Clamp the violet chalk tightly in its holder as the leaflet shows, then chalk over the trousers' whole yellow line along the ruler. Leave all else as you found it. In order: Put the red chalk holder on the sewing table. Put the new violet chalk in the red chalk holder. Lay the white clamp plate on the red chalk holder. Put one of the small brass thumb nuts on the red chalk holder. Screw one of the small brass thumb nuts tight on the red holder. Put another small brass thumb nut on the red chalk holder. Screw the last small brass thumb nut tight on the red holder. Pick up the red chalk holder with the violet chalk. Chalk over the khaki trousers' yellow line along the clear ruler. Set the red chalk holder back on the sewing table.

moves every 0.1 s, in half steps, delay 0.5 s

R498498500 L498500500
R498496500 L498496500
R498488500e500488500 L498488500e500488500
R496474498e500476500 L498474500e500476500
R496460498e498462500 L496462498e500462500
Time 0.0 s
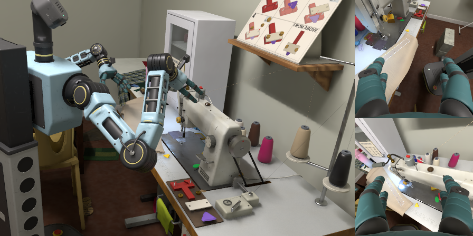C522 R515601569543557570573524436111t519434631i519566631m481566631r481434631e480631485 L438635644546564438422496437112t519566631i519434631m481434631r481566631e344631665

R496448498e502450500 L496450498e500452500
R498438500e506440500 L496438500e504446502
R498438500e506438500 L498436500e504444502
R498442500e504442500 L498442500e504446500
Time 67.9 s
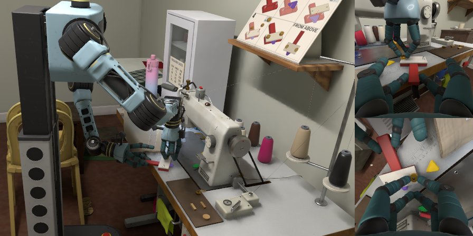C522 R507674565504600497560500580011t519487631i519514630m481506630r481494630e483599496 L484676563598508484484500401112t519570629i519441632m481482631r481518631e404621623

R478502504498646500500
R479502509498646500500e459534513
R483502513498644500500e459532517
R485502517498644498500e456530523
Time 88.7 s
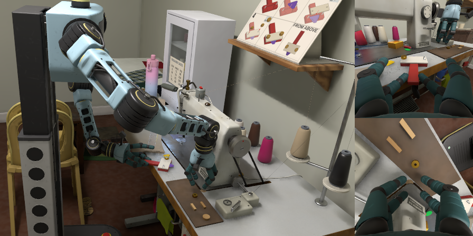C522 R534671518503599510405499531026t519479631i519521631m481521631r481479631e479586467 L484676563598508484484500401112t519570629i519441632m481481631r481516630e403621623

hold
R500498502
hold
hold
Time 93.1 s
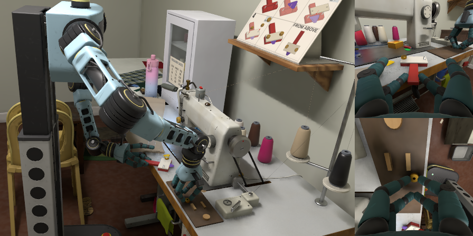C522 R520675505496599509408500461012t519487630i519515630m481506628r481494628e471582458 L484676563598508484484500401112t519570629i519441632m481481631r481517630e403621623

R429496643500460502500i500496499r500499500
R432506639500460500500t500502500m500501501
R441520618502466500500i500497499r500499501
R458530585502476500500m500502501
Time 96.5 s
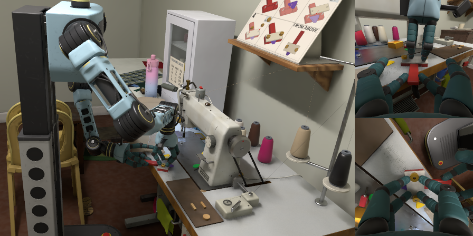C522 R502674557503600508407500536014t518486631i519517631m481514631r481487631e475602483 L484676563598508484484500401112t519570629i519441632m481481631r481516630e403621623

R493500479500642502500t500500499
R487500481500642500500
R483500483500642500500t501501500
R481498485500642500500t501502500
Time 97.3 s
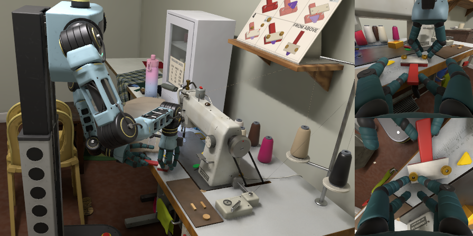C522 R505674549504600497556500583014t518484631i519515631m481514631r481486631e461613487 L484676563598508484484500401112t519570629i519441632m481481631r481516630e403621623

R475498508500642498500t500502500
R477500512500642500500i500497500
R479500515498642500500
R485500519498640500500i500497499
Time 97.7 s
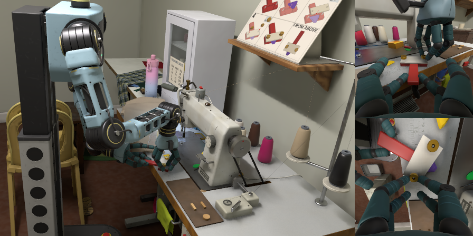C522 R501674547500600495599501512014t519485631i519516631m481515631r481485631e451618492 L484676563598508484484500401112t519570629i519441632m481481631r481516630e404621623

R488498521498640500500
R494498524498640500500i500499499e454500575
R498500522498634500500t500502499i500501500e461494571
R501500516498594500500
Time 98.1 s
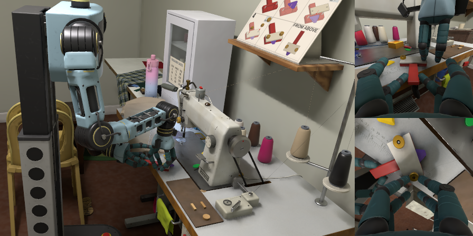C522 R497674548496600497575501434013t519485632i519515632m481515631r481485631e441622501 L484676563598508485484500401112t519570629i519441632m481482631r481517631e404621623

R502500506498550498500
hold
hold
hold
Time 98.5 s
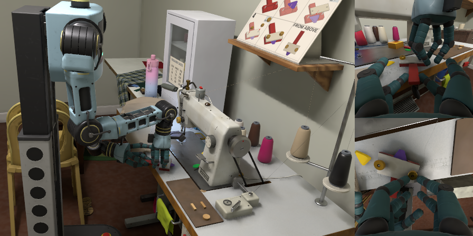C522 R495674552494600501500501400011t518485632i519513631m481515631r481485631e432622514 L484676563598508485484500401112t519570629i519441632m481483631r481518631e404621623

R500498500500498500500
Rt501502499
hold
Rt501497499i500506500m500505500r500496500
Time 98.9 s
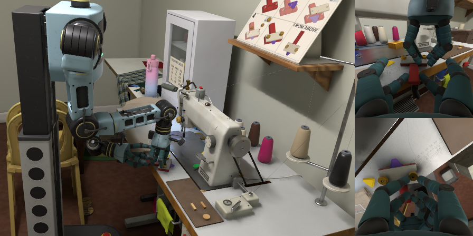C522 R495674554495600501469500405012t518485631i519514631m481515631r481485631e430621517 L484676563598508484484500401112t519570629i519441632m481483631r481518631e404621623

Rt500496499
Rt500496499m500504500
Rt500497500i500501500
R500494496500474500500t500499501
R501484488500428500500
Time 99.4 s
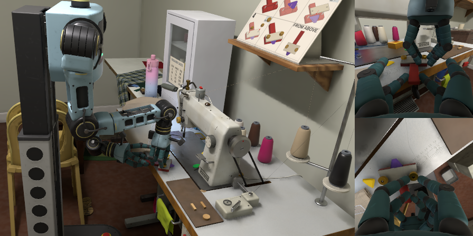C522 R495674554495600501468500405013t519485631i519515631m481515631r481485631e430621518 L484676563598508484484500401112t519570629i519441632m481483631r481518631e404621623

R503482482500390500500
R504486478500368500500e548504423
R506494478500362500500e554498420
R507498480500358500500
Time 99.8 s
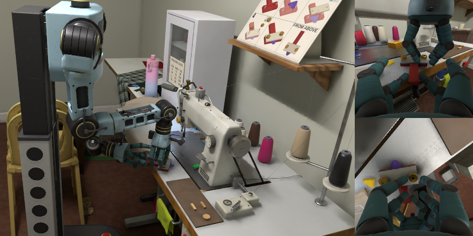C522 R495674554495600501472500404023t519481630i519520631m481519631r481482631e431621517 L484676563598508484484500401112t519570629i519441632m481483631r481518631e404621623

R511500483500358502500
R515500487500360502500
R519500491500360502500
R520500495502360502500
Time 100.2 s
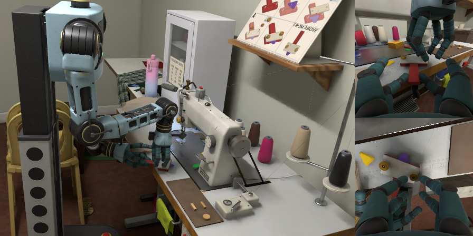C522 R496672551496600498532499405022t519481631i519519631m481519631r481481631e436622509 L484676563598508484484500401112t519570629i519441632m481483631r481518631e404621623

R520500499502360502500
R520500503502360500500
R517498509500360500500
R515498513500358500500
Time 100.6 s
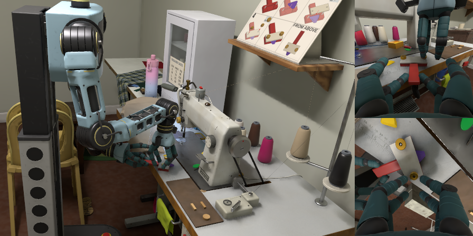C522 R499672548499600494596499472022t519481631i519519631m481519631r481481631e448619495 L484676563598508484484500401112t519570629i519441632m481483631r481518631e403621623

R511498517500358500500
R509498519500360500500
R505498520500360500500
R500498522500360500500
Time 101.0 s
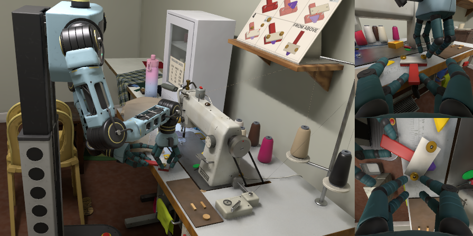C522 R503672548503600496585500553022t519481631i519519631m481519631r481481631e458615488 L484676563598508484484500401112t519570629i519441632m481483631r481518631e403621623

R494500522500358500500
R490500521500358500500
R487500517500360500500
R483498515500360500500
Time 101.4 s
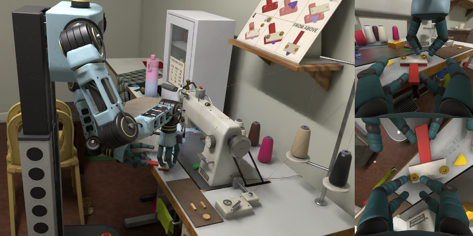C522 R505672551505600498526500596022t519481631i519519631m481519631r481481631e464611485 L484676563598508484484500401112t519570629i519441632m481483631r481518631e404621623

R481498511500360500500
R477498508500358500500
R478498502500358500500
R476498498500358500500
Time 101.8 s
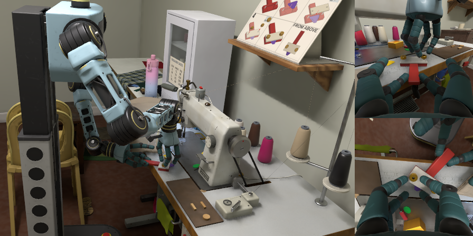C522 R504672555505600503437500577022t519481631i519519631m481519631r481481631e473604484 L484676563598508484484500401112t519570629i519441632m481483631r481518631e404621623

R478500494500360500500
R481504491500360500500
R485506491500384500500
R490504493498430500500
